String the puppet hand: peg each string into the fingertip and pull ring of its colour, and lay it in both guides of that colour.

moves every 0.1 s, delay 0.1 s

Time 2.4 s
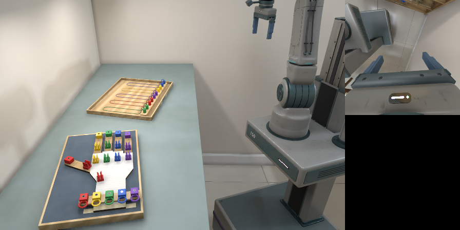C529 R607580592500600499468501595110e614513504

hold
B499500504
B496500515
B492500532
R500500500 B487499547
R499500500 B484499559
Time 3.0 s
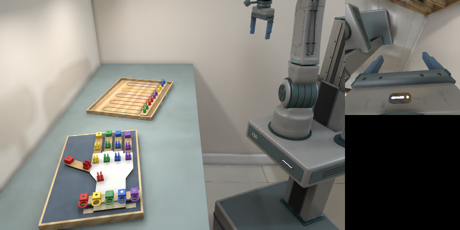C529 R603580591500600499462501593110e615513504

B482499566
B481499571
B481499573
B481499571
B482499565
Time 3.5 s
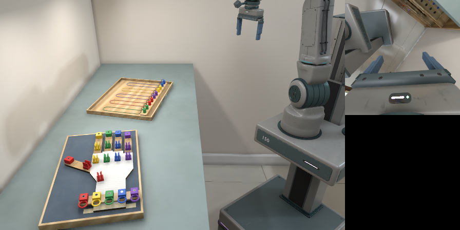C529 R588580586500600499440501580110e621513504

B485499556
B488499544
B492499529
B496500514
R501500500 B505500508
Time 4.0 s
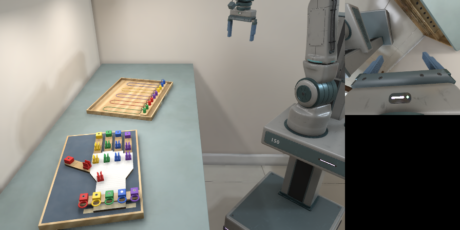C529 R578580580500600499427501569110e626513506

B520500515
B536501531
B548502545
R498500498 B552502549
B550502545
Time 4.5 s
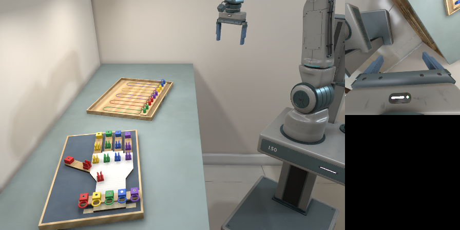C529 R560580561500600499421501561110e617513494

B542501537
B528501525
hold
R502500503 B501500494
B501500482
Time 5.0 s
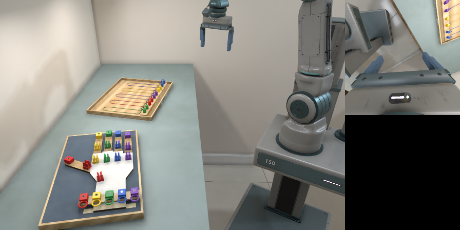C529 R544580540501600500415501553110e606513477

B505500472
R500499499 B508500464
B510500455
B512500447
R500500500 B514499440
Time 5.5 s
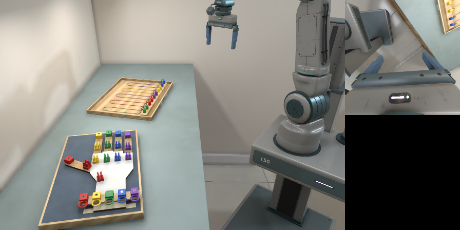C529 R552580547500600499422501563110e604513477

B516499433
B516499428
B517499424
B518499421
R500500500 B519499418
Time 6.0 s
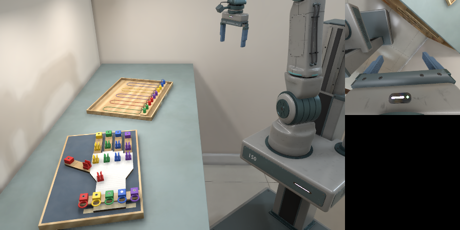C529 R567580557500600499441501581110e600513475

B518499417
B518498417
B518498419
B518498422
B516499428
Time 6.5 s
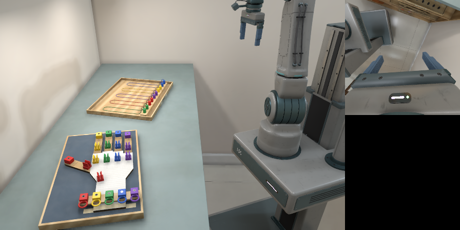C529 R588580564500600499469501595110e594513476

B515499433
B514499439
B513499445
B510499454
B508499463
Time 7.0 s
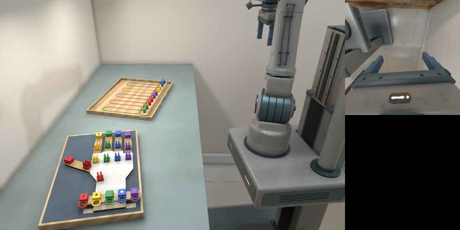C529 R604580564500600499491501600110e590513477

R500500500 B506499473
R499500500 B504499483
B502499492
hold
R499500500
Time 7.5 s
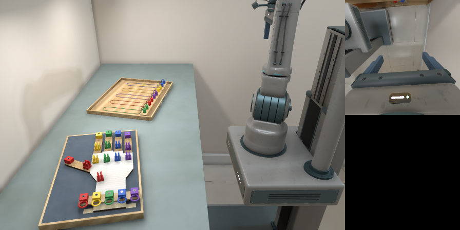C529 R609580563500600499499501600110e588513478

hold
R500500500
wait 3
R500499500 B500500500
R500495500e500495500
R500490500e500489500
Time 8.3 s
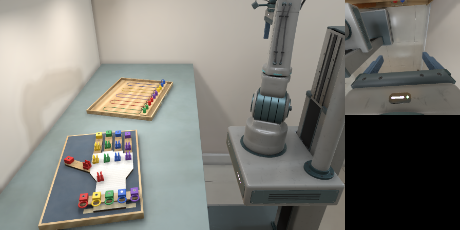C529 R609580563500600499499501600110e588513478

R500484500e500483500
R500479500e500480500
R500474500e500479500
R500475500e500479500
R500478500e500479500
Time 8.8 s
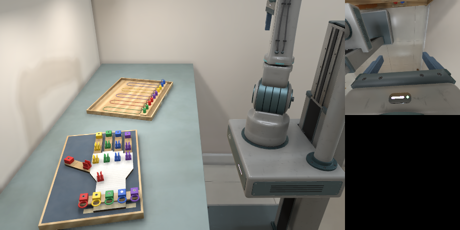C529 R609569564500600499499501600110e588504478

R500479500e500479500
R500479500e500479500
R500479500e500479500
R500479500e500479500
R500479500e500479500
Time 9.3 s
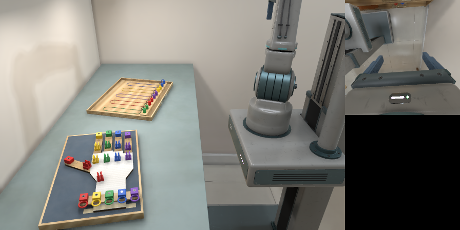C529 R609557563500600499499501600110e588493478

R500480500e500479500
R500480500e500479500
R500480500e500479500
R500479500e500479500
R500479500e500479500
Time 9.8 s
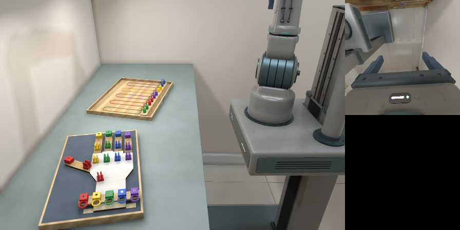C529 R609546564500600499499501600110e588482478

R500480500e500479500
R500483500e500479500
R500488500e500482500
hold
hold
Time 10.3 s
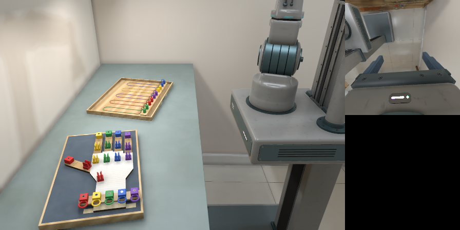C529 R609537564500600499499501600110e588471478

hold
hold
hold
R493503497
R484508494500501500492
R471516490
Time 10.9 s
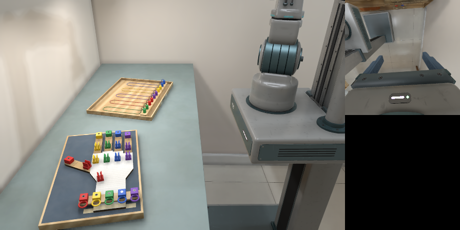C529 R608538563500600499499501600110e588470477

R460523487500502500492
R452527483500503500500
R448529482500503500493
R446530481500502500500
R447530481500502500493
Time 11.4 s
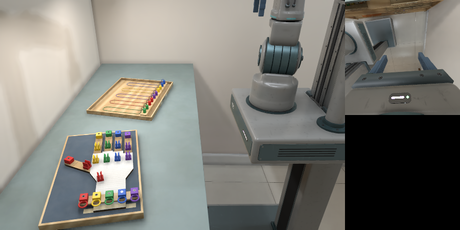C529 R586551555500600499503501600087e583469470

R447530481500503501500
R447529482500503501493
R447529482500502500500
R447530482500502500493
R447530481500503501500
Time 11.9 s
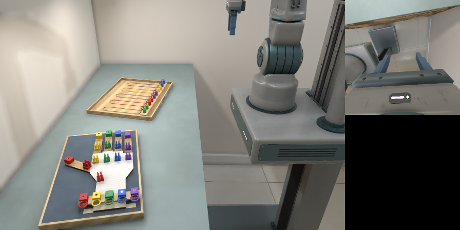C529 R558567545501600500508500600073e580469469

R447530482500503501493
R447530482500502501500
R447530482500502500492e489506531
R447530481500503500500e486509535
R447529482500503501493
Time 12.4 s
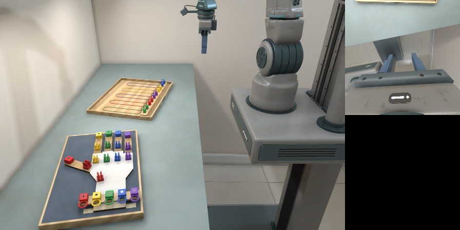C529 R529583534501600500512500599051e575471481

R447530482500503501500
R446530482500503501493
R447530482500503501500
R447529482501503501493
R447529481
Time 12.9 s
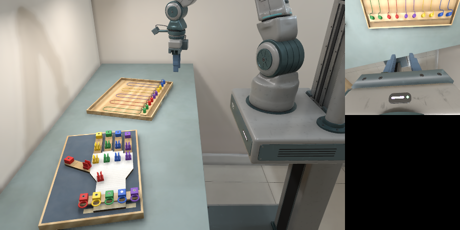C529 R501600524500600499518501598037e559480498

R447529481500502500493
R451530483500503500500
R458530486
R472530490500501501500
R486528496500501501500
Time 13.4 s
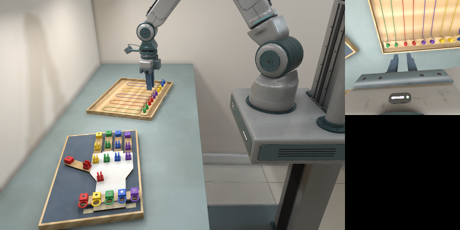C529 R474616514501600500522500598023e534494503

R496522499
R499514500
R500507500
R500503501
hold
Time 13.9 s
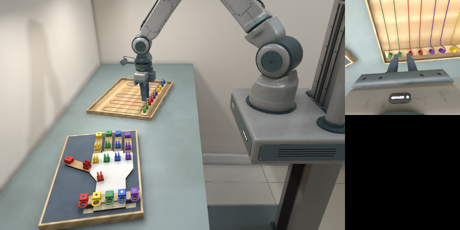C529 R471627512500600500523500597023e527500504

hold
R501500500
hold
R500500500
hold
R500500499
R502503494
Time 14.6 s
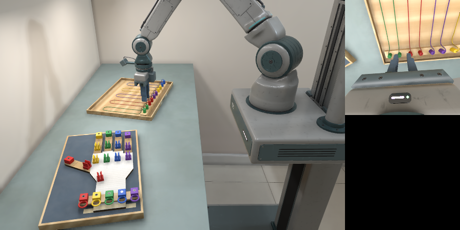C529 R471627512500600500523500597023e527500504

R503506490
R502512492
R501516496
R500516500e493510506
R500512501
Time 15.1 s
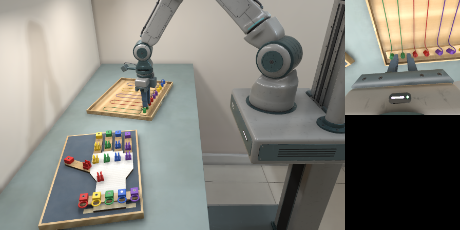C529 R472633509500600500523500597023e524502503

R500507500
hold
R500501500
R500500501500500500477
hold
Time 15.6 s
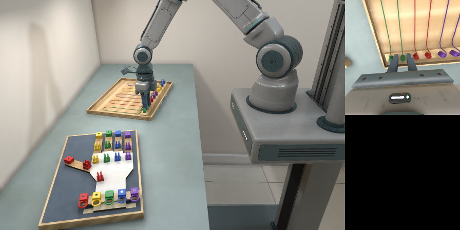C529 R471635509500600500523500597023e523504505

hold
hold
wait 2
R501492500
R500485499
R499483496
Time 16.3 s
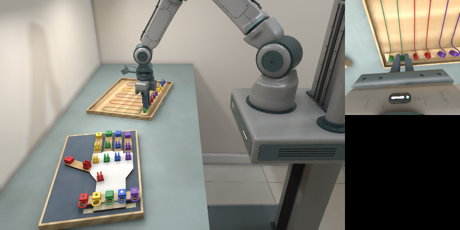C529 R471634509500600500523500597012e523504505

R496483492
R491476485
R487469476500499500500
R482472464500495500500
R476479454500490500500
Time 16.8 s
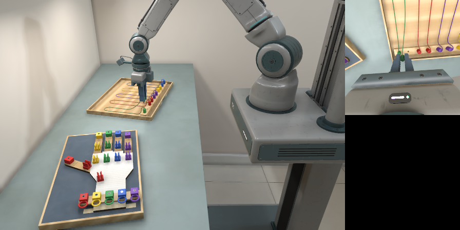C529 R468622503500600500522500598012e527497499

R473487450500488500500
R472493448500488500500
R472495448500488500500e481510482
R472495448500488500500
R473495449500488500500
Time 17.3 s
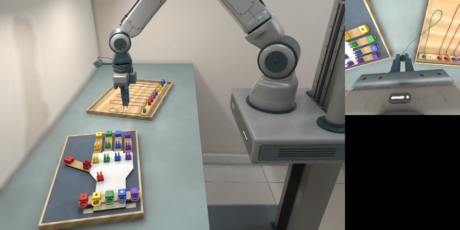C529 R454615476500600500502500600012e520498488

R475496451499489500500
R481505464499491500500
R488514478500494500500
R494516490
R498512497
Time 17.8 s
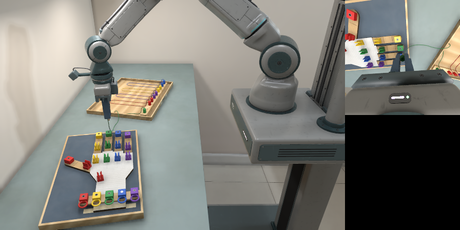C529 R443616455501600500484500599012e510505478

R501507501
R501504501
R500502500
hold
hold
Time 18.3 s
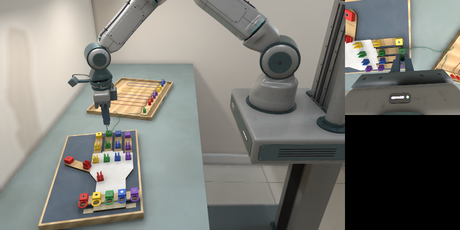C529 R443620454500600500484500599012e508507478

R499502499
R498505498
R499508498
R500509499
R500509500
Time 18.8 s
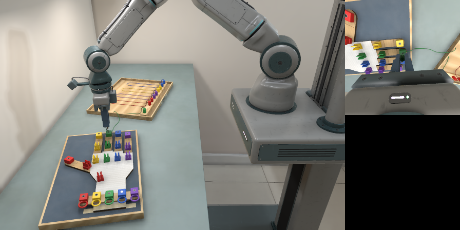C529 R443623453500600500484500599012e507508477

R500510500
R500509500
R500507501
R500505500
hold
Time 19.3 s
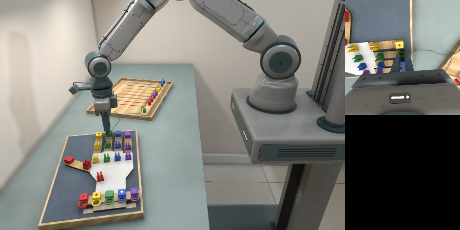C529 R443627454500600500484500599012e506511477

hold
R500505500
R500508500
R500509500
R500510500
R500510500
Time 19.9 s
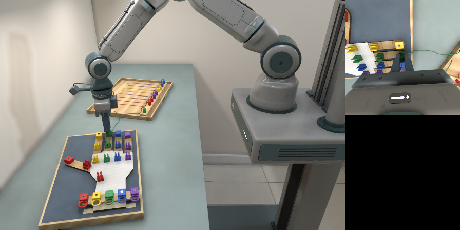C529 R443627454500600500484500599012e505511477

hold
R500507500
R500505499
hold
R500504499
